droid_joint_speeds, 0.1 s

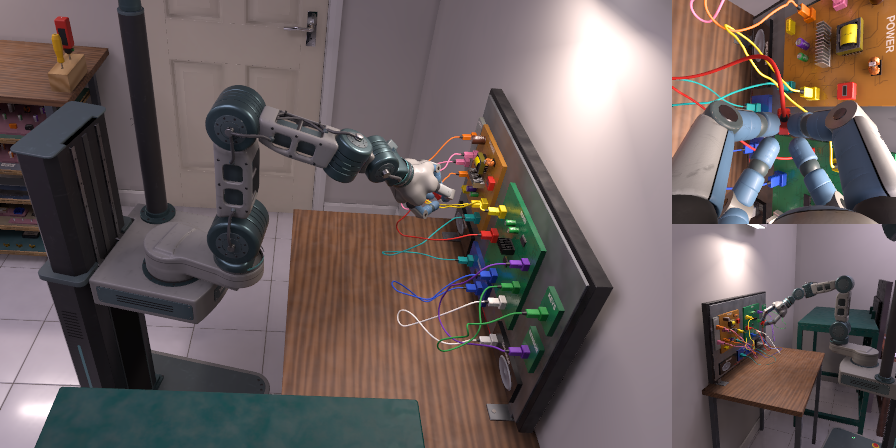R joints 9 -13 -8 120 -34 20 50, 631 181 323, 55 57 -61, 83 -45 33, 18, tips 0 -17 155, 16 0 155, 0 20 158, -20 0 158. Torso joints 579. Base. Camera 528 -918 1068, -9 78 -62, 98 18 9

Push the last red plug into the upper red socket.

[0.21, -0.13, 0.31, 0.42, -0.49, -1.34, -1.05, 0.98, 0.000, 0.000, 0.000, 0.000, 0.000, 0.000, 0.000, 0.000, 0.000, 0.000, 0.000, 0.000, 0.000, 0.000, 0.000, 0.00]
